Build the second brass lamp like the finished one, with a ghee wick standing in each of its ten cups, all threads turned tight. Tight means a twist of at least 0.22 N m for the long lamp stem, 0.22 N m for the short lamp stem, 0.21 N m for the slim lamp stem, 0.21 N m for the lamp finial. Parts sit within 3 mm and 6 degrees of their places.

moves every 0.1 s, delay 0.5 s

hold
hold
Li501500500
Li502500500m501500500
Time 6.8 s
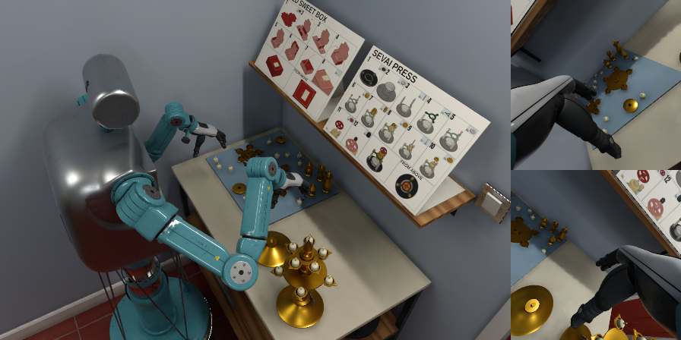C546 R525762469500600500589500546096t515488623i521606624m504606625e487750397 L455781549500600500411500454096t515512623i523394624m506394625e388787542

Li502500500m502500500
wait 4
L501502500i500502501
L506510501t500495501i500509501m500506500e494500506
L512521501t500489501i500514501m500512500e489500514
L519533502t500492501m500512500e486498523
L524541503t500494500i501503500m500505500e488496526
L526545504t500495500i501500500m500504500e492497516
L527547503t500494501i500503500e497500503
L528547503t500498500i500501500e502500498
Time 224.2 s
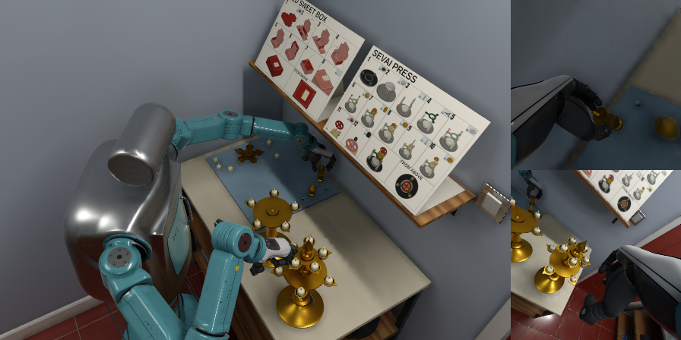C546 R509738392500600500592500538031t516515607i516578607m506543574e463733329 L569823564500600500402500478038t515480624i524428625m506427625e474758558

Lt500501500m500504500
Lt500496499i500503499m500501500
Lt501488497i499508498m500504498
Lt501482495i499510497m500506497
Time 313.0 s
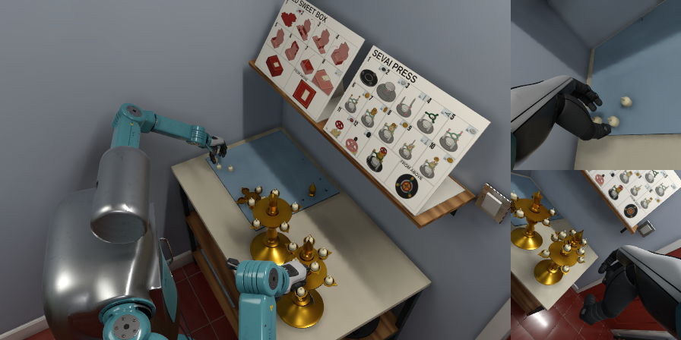C546 R517738375500600500578500563031t516515607i516578607m506543574e491733301 L458824584500600500447500415038t515479625i524427625m506427626e391735537

L501523500
L500522500
L500516500
L500511499
L500507500
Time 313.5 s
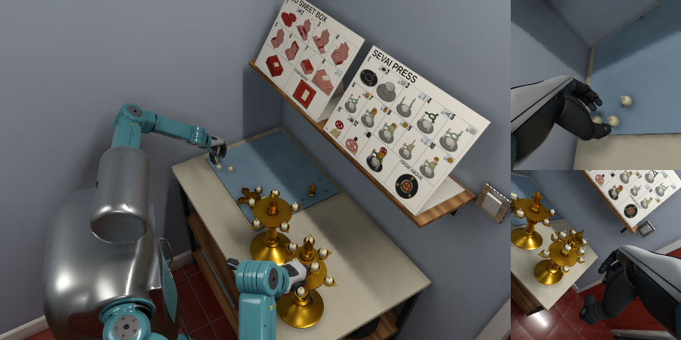C546 R517738375500600500578500563031t516515607i516578607m506543574e491733301 L459827584500600500446500416038t515479625i524427625m506427626e393736537

L500503500
hold
hold
hold
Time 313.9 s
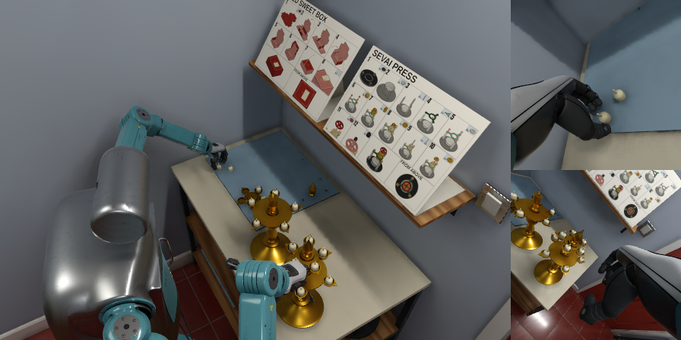C546 R517738375500600500578500563031t516515607i516578607m506543574e491733301 L459835584500600500447500415038t515479625i524427625m506427626e397739538

hold
hold
L501500501
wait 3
Lt500493500i500505500m500506500
hold
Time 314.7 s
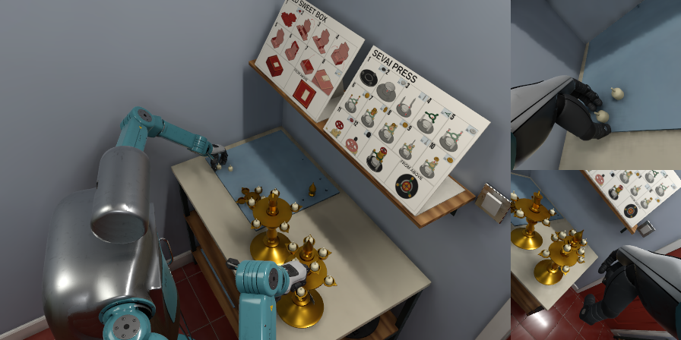C546 R517738375500600500578500563031t516515607i516578607m506543574e491733301 L459836584500600500447500415038t515479625i524427625m506427626e397739538

Lt500494500i500505500m500506500
Lt500495500i500505500m500506500
Lt500495500i500505500m500506500
Lt500495500i500505500m500506500
Lt500495500i500505500m500506500
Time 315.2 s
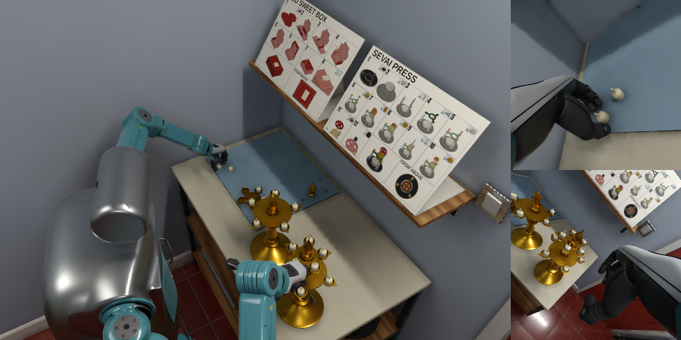C546 R517738375500600500578500563031t516515607i516578607m506543574e491733301 L459836584500600500447500416032t515476625i524429625m506430626e398739538

Lt500500499i500505500m500501499
Lt500500499
Lt500494498i499501499m500504498
Lt501489498i499501499m500505499
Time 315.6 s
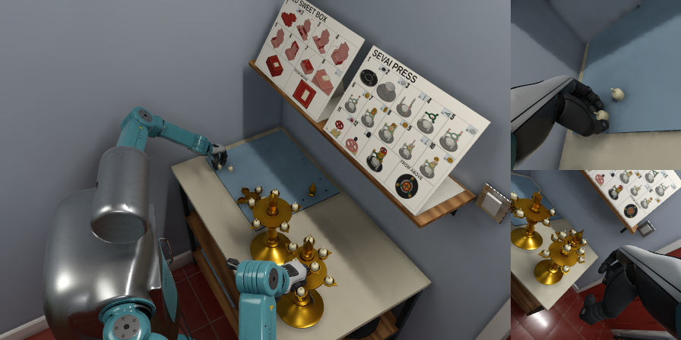C546 R517738375500600500578500563031t516515607i516578607m506543574e491733301 L459836584500600500447500416018t515470625i524436625m506437626e398739538

Lt501491498
L500494499
L501483497500501500500t500494499i499503499m500505498
L507477487500504500500
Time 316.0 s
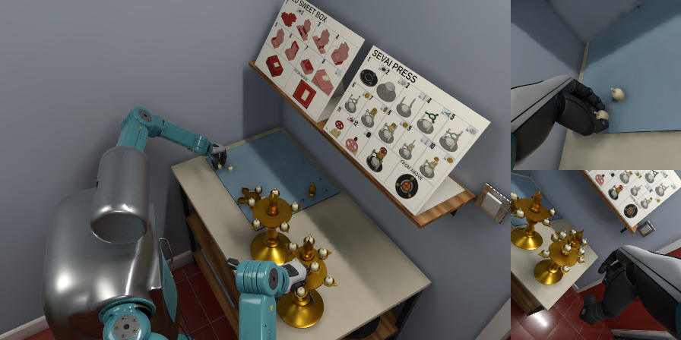C546 R517738375500600500578500563031t516515607i516578607m506543574e491733301 L459836584500600500447500415016t515470624i524440626m506439625e398739538

L515478472500509500500
L521484460500512500500
L524491455500514500500
L526496453500515500500t500492498
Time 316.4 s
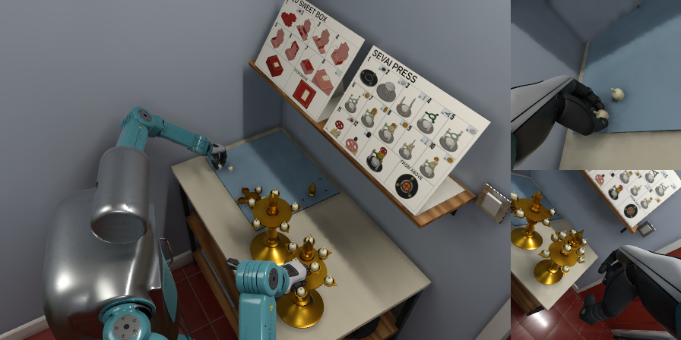C546 R517738375500600500578500563031t516515607i516578607m506543574e491733301 L459834583500600500446500416014t516468624i524438625m506439626e395738538

L526499451500515500500
L526500451499515500500
L525500452499515500500m499505498
L523502456499514500500
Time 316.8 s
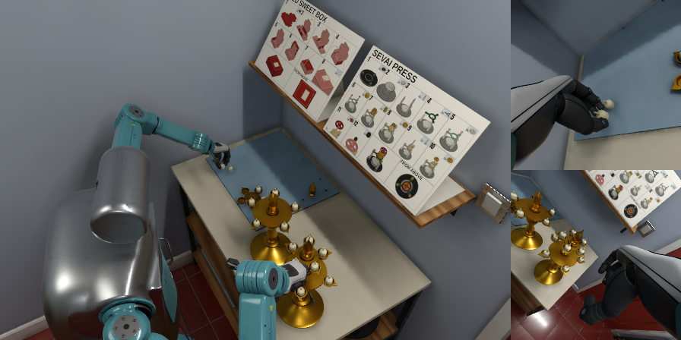C546 R517738375500600500578500563031t516515607i516578607m506543574e491733301 L466826571500600500435500424015t516469625i523438625m507440626e392736537

L521505461500512500500t500491498
L516508471500509500500m500505498
L509511483499505500500t499492498
L503510493
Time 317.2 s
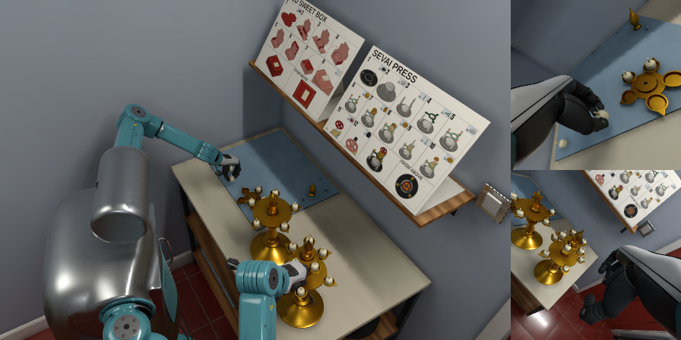C546 R517738375500600500578500563031t516515607i516578607m506543574e491733301 L477825550500600500420500440015t516468625i523438625m507440626e396737538

L500506498
hold
hold
hold
